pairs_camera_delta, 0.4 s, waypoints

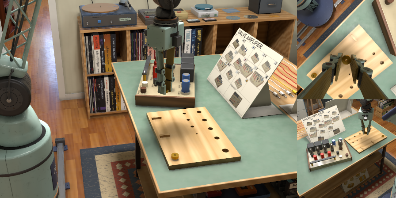R 63 -48 1464, 1 91 42, 63 -33 70, 25. Camera 809, 0 -89 -45

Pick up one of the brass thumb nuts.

position x=-16 y=-63 z=+134 rotation rx=+1.5 ry=-19.2 rz=-9.0 grip=-25
